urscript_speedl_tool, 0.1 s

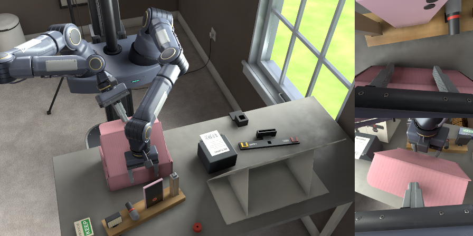R -189 978 940, 43 76 -48, -75 0 -67, 0. L -113 1108 774, 4 99 -12, -96 0 -30, 80. Base. Camera 1179, 1 72 69, 100 -1 0

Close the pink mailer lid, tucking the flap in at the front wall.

speedl(in_tool([-0.027, 0.009, 0.035, -0.01, 0.19, -0.01]), a=5) # right
rq_move(254) # right
speedl(in_tool([0.000, 0.000, 0.000, 0.00, 0.00, 0.00]), a=5) # left
rq_move(70) # left
set_base([0.000, 0.000, 0.00])
